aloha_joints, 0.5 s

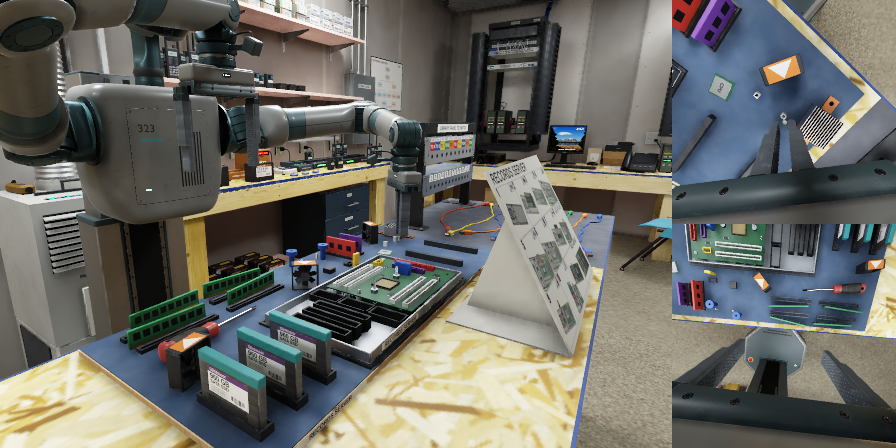R joints 109 19 -72 127 -61 97 -67, 361 -29 255, 0 0 -100, 0 -100 0, 128. L joints 116 77 -122 119 92 -81 92, 468 457 41, 0 0 -100, -78 63 0, 15. Torso joints 635. Camera 993 -475 325, -61 75 -24, 78 63 0
[2.026, 1.339, -2.126, 2.085, 1.601, -1.419, 1.611, 0.12, 1.906, 0.326, -1.258, 2.210, -1.062, 1.700, -1.174, 1.00, 0.635]

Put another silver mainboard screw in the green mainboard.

[2.018, 1.344, -2.128, 2.087, 1.593, -1.414, 1.609, 0.12, 1.906, 0.326, -1.258, 2.210, -1.062, 1.700, -1.173, 1.00, 0.635]
